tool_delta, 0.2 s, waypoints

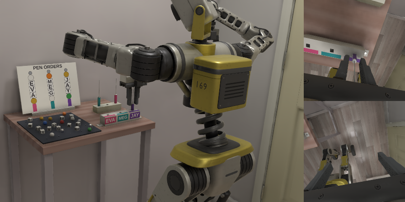R 246 230 1543, 0 100 0, 79 0 61, 110. L -57 428 1433, 0 100 0, 77 0 64, 25. Base. Camera 501, 2 28 96, 100 -6 0

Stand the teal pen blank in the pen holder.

L501500499500500500500 B500500500
